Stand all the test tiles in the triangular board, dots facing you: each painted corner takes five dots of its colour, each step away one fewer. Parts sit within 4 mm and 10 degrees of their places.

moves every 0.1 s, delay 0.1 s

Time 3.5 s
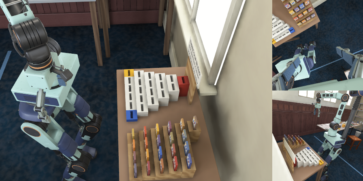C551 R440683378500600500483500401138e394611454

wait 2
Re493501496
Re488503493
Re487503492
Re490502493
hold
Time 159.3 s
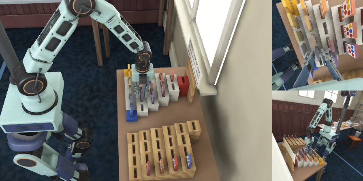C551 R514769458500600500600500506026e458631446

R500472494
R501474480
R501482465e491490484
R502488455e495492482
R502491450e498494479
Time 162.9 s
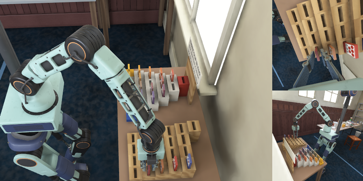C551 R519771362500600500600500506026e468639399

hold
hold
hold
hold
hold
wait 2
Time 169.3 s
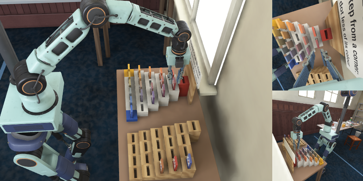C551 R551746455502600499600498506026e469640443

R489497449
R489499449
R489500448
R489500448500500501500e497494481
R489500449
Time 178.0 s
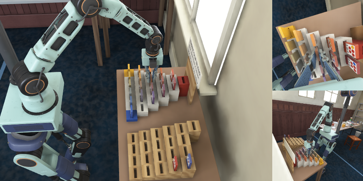C551 R526768479501600499600499506025e462640456

hold
hold
R500497500
R500491500
R500481500
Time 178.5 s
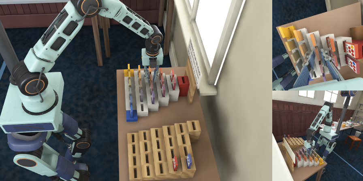C551 R526766479501600500600499506026e462639456

R500472498
R503471489
R508477474
R511483461e500491482
R513486453e502493480
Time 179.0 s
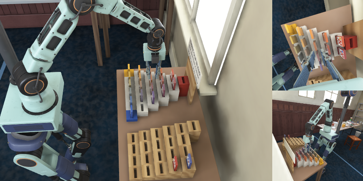C551 R529753469501600500600499506026e458633449

R514489450e504495479
R514491450e505497479
R514491450e506499479
R514492449e507501479
R514493450e508502479
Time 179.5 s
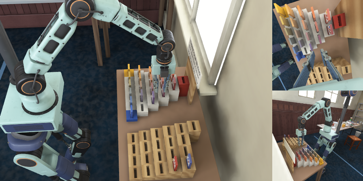C551 R537747442501600500600499506026e461631437

R514494450e509504479
R514494450500500500500e510505480
R514495450
R514495450
R514495449
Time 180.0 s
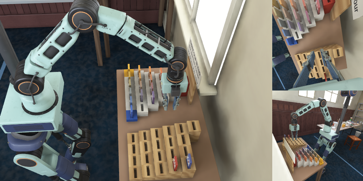C551 R545744414500600500600500506026e467634425

R515495449
R514496450
R514497450
R514498449500500500500
R515500448
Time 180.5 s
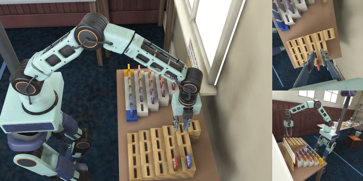C551 R553742387500600500600500506026e474642411

R515502449
R512506455
R509512464
R507514477
R504514489
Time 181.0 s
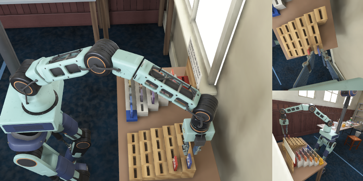C551 R559746365500600501600500507026e481656399

R501511498e503504503
R500506500
R500502501
hold
R500500500
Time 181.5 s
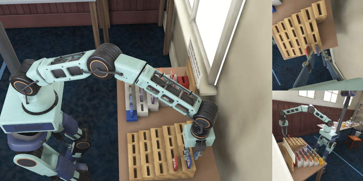C551 R559749364500600500600500507026e482657399

hold
hold
R500507500
R500514501499500500500
R500520501
R500521501
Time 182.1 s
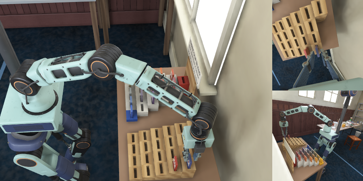C551 R559756365500600499600500507026e483658400

R500516500
R500509500
R500503500
hold
hold
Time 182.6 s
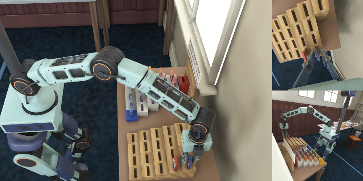C551 R559759365500600499600500507026e483660399

R500500500500500500474
hold
hold
hold
hold
hold
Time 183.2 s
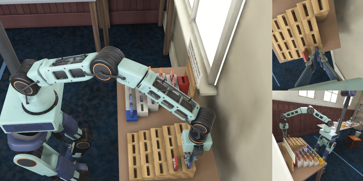C551 R559759365500600499600500507008e483660399

R500496500
R500490500
R500480500
R500469500
R497466505
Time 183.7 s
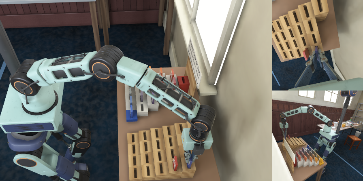C551 R559751365500600499600500507008e482657400

R491473515
R485485528
R479492539500500501500
R475497546
R475500546e481473528
